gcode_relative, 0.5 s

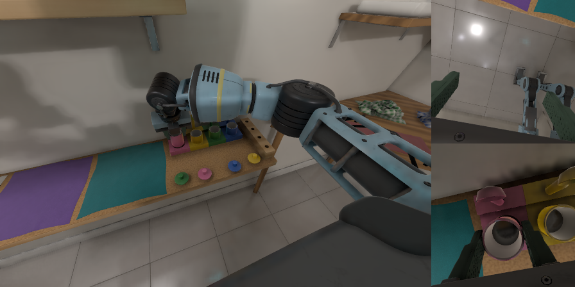R 651 -26 82, 35 0 -94, -2 -100 -1, 47. L 354 352 240, 0 0 -100, 0 -100 0, 110. Base. Head -20 46. Camera 225 -28 442, 65 -24 -72, -35 -94 0

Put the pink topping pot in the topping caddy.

T1 G91 G1 X-0.3 Y-0.8 Z-9.9 A0.0 B0.0 C0.0 S42.6
